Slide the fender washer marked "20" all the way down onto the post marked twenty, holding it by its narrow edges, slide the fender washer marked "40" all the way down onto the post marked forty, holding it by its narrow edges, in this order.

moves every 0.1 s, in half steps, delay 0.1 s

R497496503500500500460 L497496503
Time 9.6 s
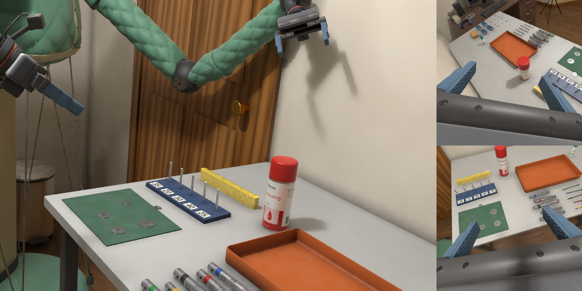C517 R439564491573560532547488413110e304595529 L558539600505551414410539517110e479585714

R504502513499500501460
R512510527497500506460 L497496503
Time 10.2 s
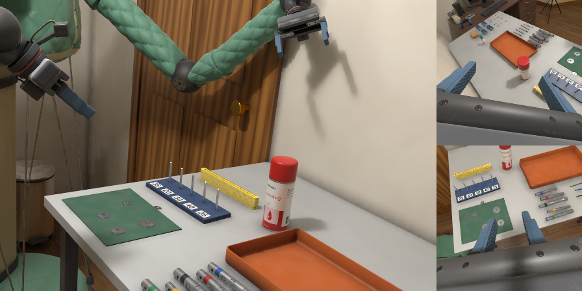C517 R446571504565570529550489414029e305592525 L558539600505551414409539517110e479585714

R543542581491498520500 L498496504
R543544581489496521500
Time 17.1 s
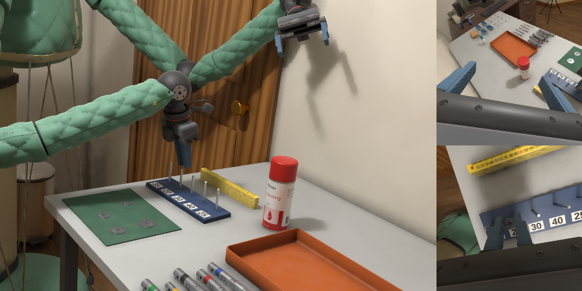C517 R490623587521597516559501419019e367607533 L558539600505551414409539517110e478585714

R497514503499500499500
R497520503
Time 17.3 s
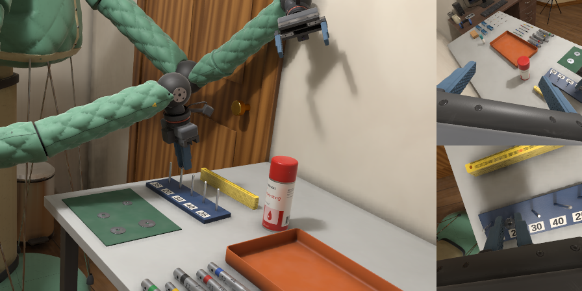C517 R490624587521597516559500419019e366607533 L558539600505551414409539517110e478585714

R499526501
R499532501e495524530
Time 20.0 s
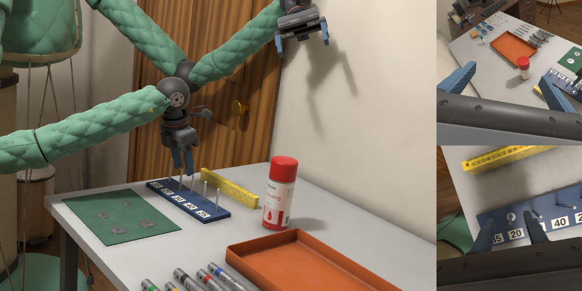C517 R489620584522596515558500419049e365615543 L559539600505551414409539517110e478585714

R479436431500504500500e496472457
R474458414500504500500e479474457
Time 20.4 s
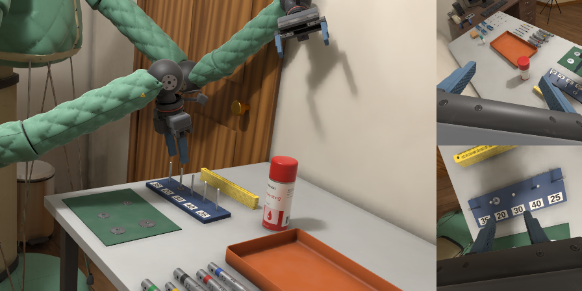C517 R484612565522596515556500417049e359609534 L558539600505551414409539517110e479585714

R469500403499504501500e457474463
R470508404499506501500e456474468
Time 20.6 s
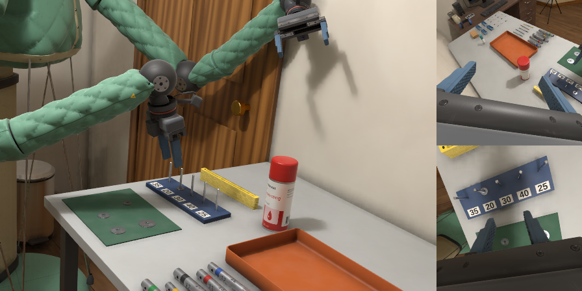C517 R481612557522596515555500416049e353606530 L558539600505551414409539517110e479585714

R472522411500506500500
R473534413
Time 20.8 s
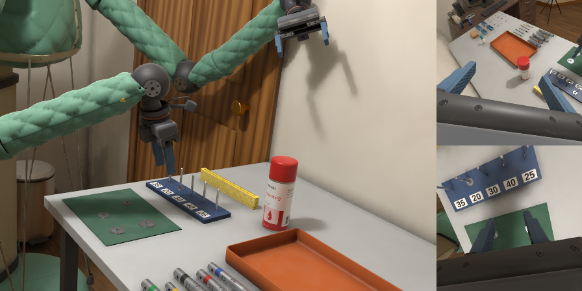C517 R478615547522596514553500415049e348604527 L558539600505551414409539517110e478585714

R478546430500504500500
R485554446497504500500
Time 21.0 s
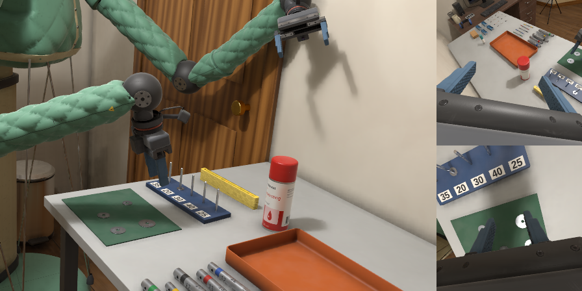C517 R476621538522596514552501414049e343603526 L558539600505551414409539517110e478585714

R488552470497504500500
R495538489 L498496504
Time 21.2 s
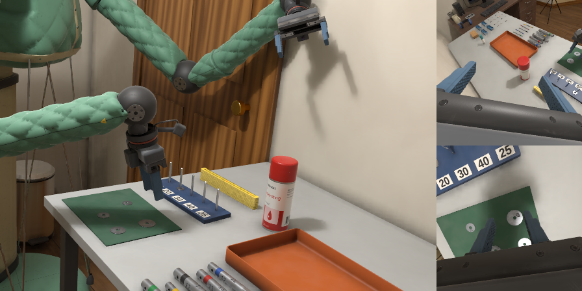C517 R475627535522597513551500414049e340603527 L558539600505551414409539517110e478585714

R499520499
R499504501 L498496504
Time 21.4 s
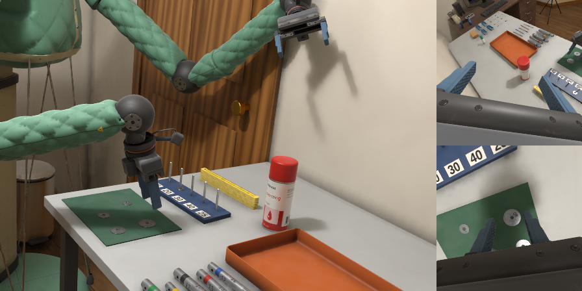C517 R475629535523596513551500414049e339604528 L558539600505551414409539517110e479585714

hold
hold
hold
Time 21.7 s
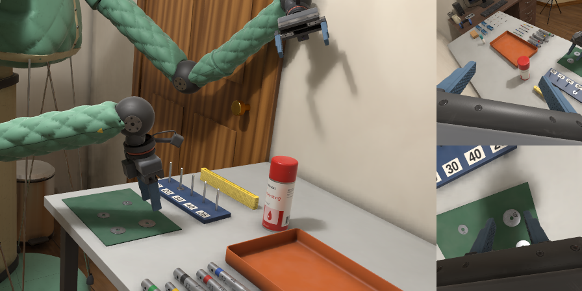C517 R475629534523597513551500414049e339604528 L558539600505551414409539518110e479585714

hold
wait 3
R500520503
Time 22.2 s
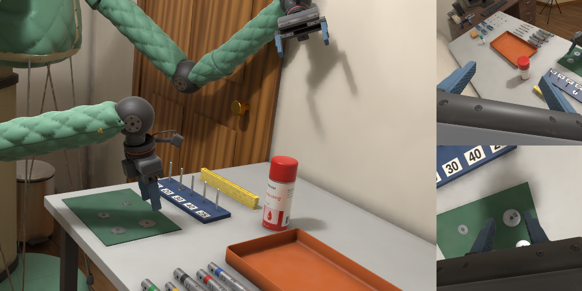C517 R475629534523597513551500414049e339604528 L558539600505551414409539517110e479585714

R499542501e503508509
R496548501e501508510
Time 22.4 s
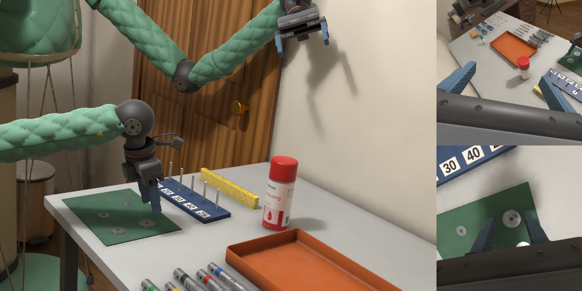C517 R475634535523597513551500414049e338605529 L558539600505551414409539517110e479585714

R496540501e504508510
R497526503
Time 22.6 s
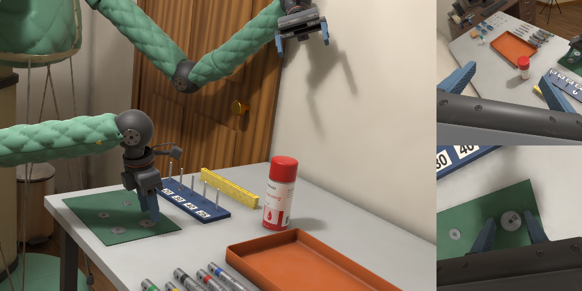C517 R475639534522597513551500414049e337605530 L558539600505551414409539517110e479585714

R499514501500502500500
hold
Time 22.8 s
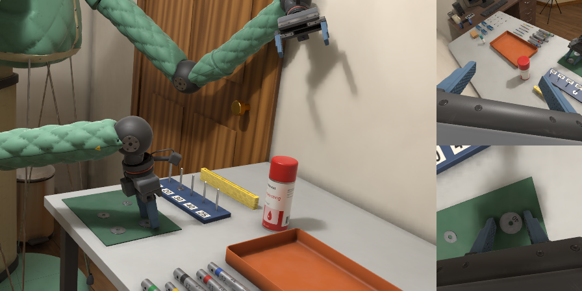C517 R474640534522597513550500414049e337606530 L558539600505551414409539517110e479585714

R500498503500500500500
hold
hold
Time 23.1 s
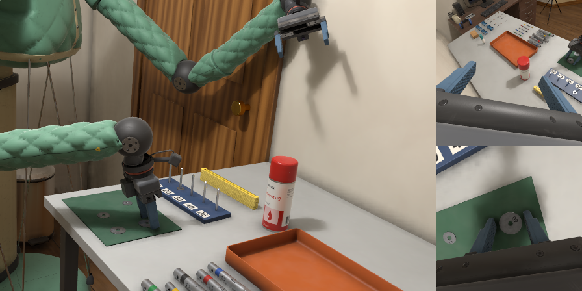C517 R475640534522597513550500413049e337606530 L558539600505551414409539517110e479585714

R500498503500500500497
hold
hold
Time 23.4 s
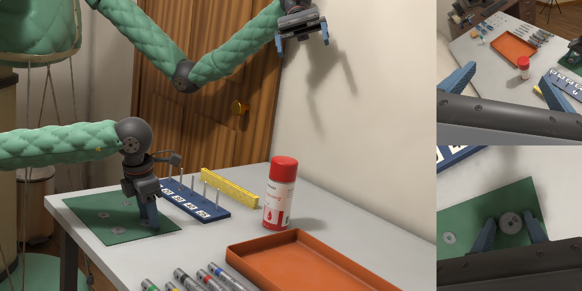C517 R475640534522597513550500413049e337606530 L558539600505551414409539517110e479585714

hold
R498498504500500500497
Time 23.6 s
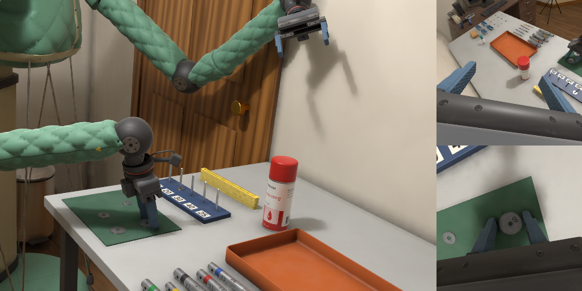C517 R475640534522597513550500413046e337606530 L558539600505551414409539517110e479585714

hold
R498498504501500499497
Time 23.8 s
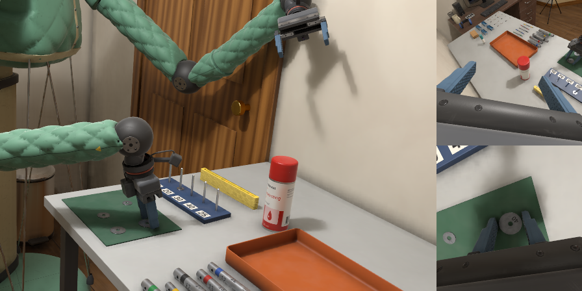C517 R475640534522597512550500413043e337606530 L559539600505551414409539517110e479585714

hold
R497498503500500500497
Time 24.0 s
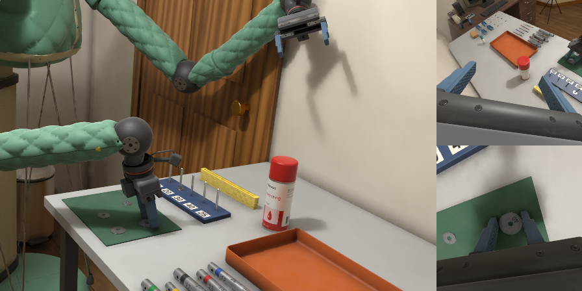C517 R475640534523597513550500413041e337606530 L558539600505551414409539517110e479585714

hold
R500498503500500500497
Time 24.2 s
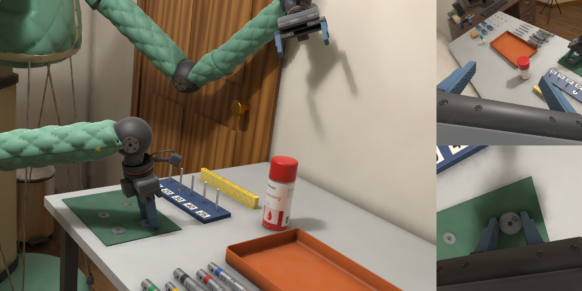C517 R475640534523597513550500413039e337606530 L558539600505551414409539517110e479585714

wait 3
R500486503500500500496
R501472504
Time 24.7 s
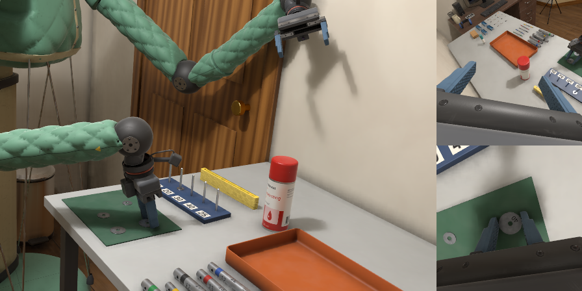C517 R475640534523597513550500413039e337606530 L558539600505551414409539517110e479585714

R507452510500498500500
R515440522500496500500
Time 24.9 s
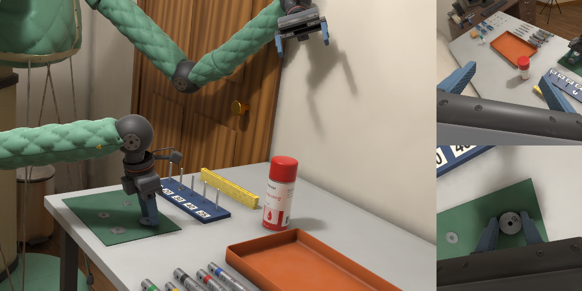C517 R475637535523597513550500413039e339606529 L559539600505551414409539517110e479585714

R531432536500496500500
R547432552500494500500e579500497
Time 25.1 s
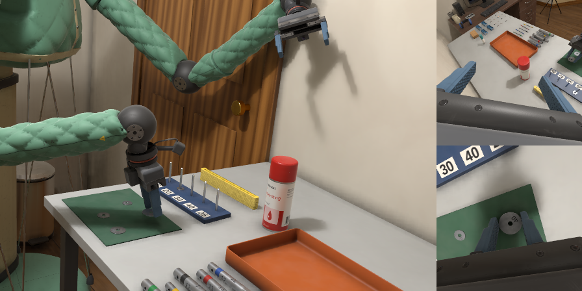C517 R479628539522597513552500414039e343606529 L558538600505551414409539517110e479585714

R556444563500494500500e589504504
R562458568500494500500
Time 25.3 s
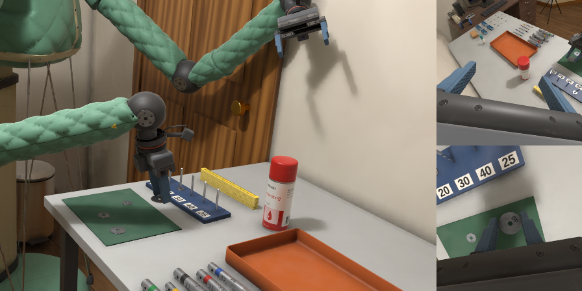C517 R485623545522597514553500416039e352606529 L559539600505551414409539517110e479585714

R567470574500494500500
R570478574501494499500
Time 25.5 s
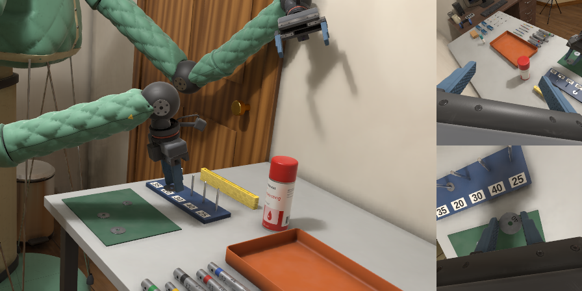C517 R490620550521597514555500416039e361607531 L559539600505551414409539518110e479585714

R564490571501494499500
R555498561
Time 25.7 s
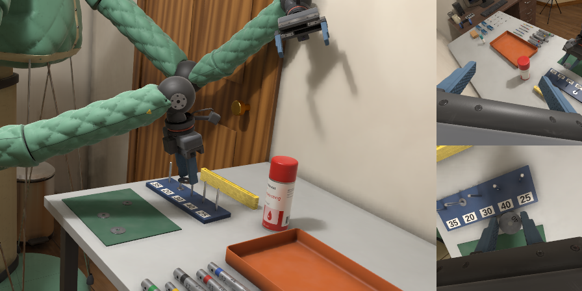C517 R499619560521597515557500418039e370609535 L559539600505551414409539518110e479585714

R544502549499496499500 L496496501
R529506536e543502517
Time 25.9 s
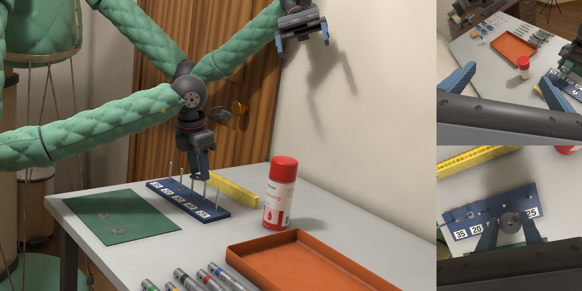C517 R503619564521597515558500418039e375610538 L559539600505551414409539517110e479585714

R514502520500498500500
hold
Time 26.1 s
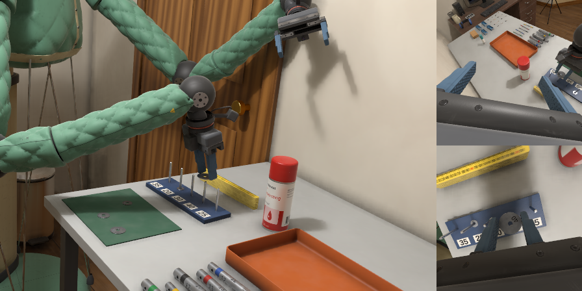C517 R506620567521597515559500419039e377610539 L558539600505551414409539517110e479586714

R499496501
L498496504
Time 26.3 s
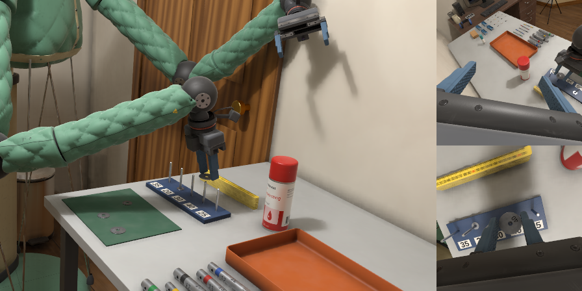C517 R506620567521597515559500419039e377610539 L558539600505551414409539517110e479585714

hold
R500496503
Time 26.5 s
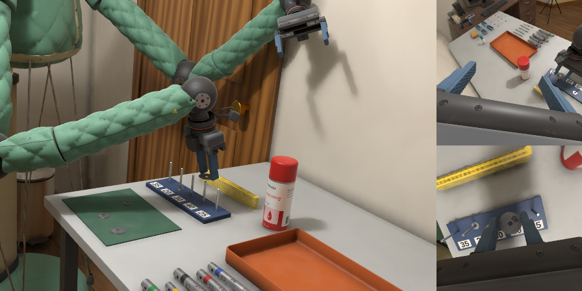C517 R506620567521597516559500419039e377610539 L558538600505551414409539517110e479585714

R499500501
R497506500
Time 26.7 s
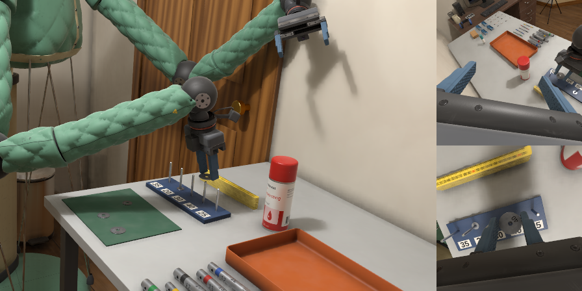C517 R507620568521597515559500419039e378610539 L559539600505551414409539517110e479585714

R496510498
R497510500
